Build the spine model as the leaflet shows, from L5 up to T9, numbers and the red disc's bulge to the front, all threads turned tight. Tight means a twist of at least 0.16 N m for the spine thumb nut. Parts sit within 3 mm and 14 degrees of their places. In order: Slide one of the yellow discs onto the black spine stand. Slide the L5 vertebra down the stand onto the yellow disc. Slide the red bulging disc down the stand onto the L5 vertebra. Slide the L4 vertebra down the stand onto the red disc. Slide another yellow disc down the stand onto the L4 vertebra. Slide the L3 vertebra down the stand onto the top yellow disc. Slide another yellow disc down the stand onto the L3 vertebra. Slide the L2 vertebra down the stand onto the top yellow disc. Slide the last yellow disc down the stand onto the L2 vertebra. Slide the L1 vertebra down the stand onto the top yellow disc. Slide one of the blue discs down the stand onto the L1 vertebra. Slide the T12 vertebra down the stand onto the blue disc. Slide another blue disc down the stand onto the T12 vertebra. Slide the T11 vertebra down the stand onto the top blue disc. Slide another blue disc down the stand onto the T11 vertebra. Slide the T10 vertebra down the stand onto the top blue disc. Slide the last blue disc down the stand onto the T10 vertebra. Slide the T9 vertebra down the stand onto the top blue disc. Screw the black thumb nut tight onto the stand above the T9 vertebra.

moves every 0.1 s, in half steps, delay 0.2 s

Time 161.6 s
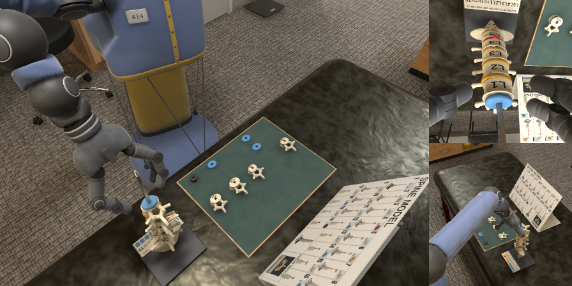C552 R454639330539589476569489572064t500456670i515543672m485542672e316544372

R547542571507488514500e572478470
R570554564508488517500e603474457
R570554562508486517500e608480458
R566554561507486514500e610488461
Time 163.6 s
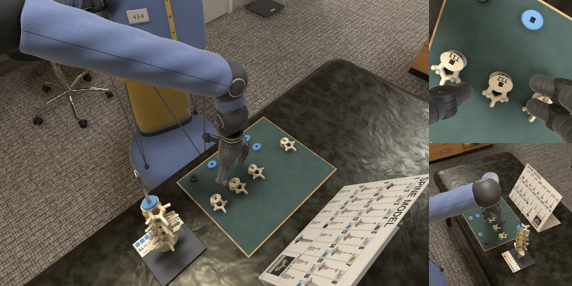C552 R509694373502600502542497591064t500456670i515543672m485542672e416551353

hold
R504522499
R509546498500502500500
R509556498e522542489
R504550501e517534492
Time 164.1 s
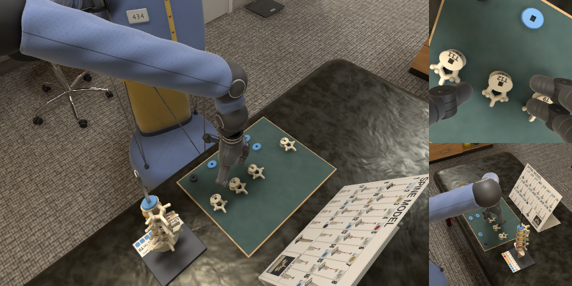C552 R509698372502600502542497591064t500456670i515543672m485542672e418555352

R499536502
R499526504
R501512502
hold
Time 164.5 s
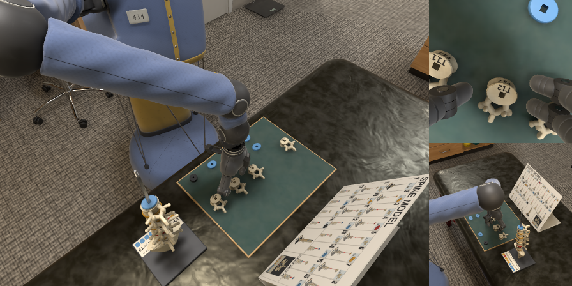C552 R510708372502600502543497590064t500456670i515543672m485542672e421561351

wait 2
Rt500506506i500491504m500491504
Rt500507507
Rt500509506i500491504m500491504
Rt500514502i500493503m500491503
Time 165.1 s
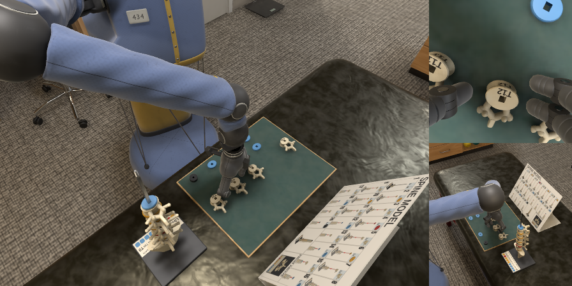C552 R510709372502600502543497590059t500458673i515540674m485540674e421561351

Rm500490502
Rm500489501
hold
Rt500504499m500488499
